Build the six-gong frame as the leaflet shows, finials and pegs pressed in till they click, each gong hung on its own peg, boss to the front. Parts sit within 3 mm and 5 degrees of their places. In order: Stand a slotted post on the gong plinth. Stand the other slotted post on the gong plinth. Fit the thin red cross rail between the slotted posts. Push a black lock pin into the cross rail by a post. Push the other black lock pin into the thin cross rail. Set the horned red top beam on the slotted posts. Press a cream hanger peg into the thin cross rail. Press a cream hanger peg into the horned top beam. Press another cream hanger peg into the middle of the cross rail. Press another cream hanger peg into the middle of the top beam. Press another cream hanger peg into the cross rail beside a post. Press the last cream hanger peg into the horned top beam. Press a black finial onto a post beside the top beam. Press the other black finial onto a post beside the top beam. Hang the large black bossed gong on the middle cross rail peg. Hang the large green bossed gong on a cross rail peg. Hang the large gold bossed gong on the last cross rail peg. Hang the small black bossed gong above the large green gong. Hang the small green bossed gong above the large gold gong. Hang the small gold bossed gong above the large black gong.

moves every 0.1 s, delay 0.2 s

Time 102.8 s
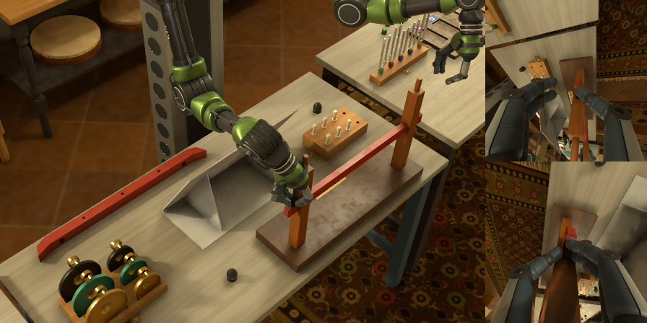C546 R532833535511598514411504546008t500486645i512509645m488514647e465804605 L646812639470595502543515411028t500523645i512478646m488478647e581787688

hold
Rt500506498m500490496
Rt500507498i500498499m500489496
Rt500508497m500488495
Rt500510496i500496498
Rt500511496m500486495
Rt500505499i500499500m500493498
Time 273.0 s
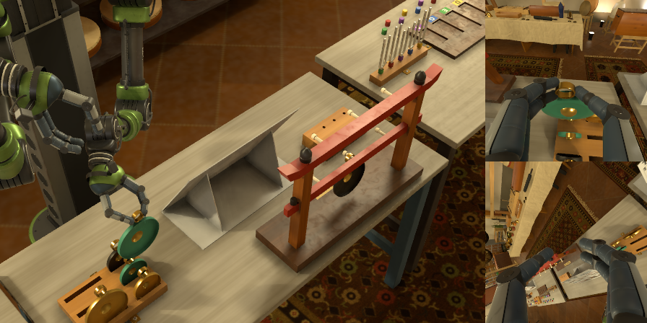C546 R426718475565574481424564489040t500472645i512528647m488529646e373770511 L438820513565545438429505430022t500520645i512481646m488481646e420845633

L584494530502500502500
L583495533
L581495537502501501500
L579496541503501500500
L577498546503501499500
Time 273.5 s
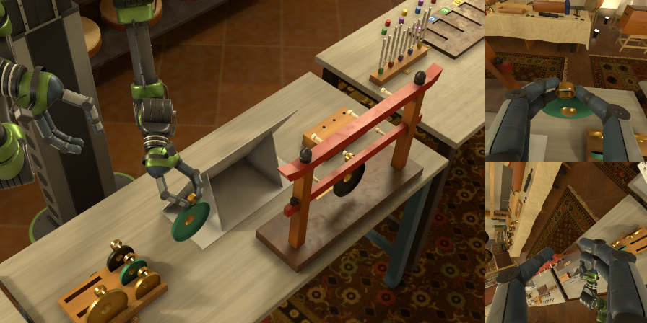C546 R426718475565574481424564489040t500472645i512528647m488529646e373770511 L470816524563549439429504430022t500520645i512481646m488481646e433846636

L575499550504501498500
L572503554504501498500
L569505557504502498500
L566510560504502498500
L564515560503502498500
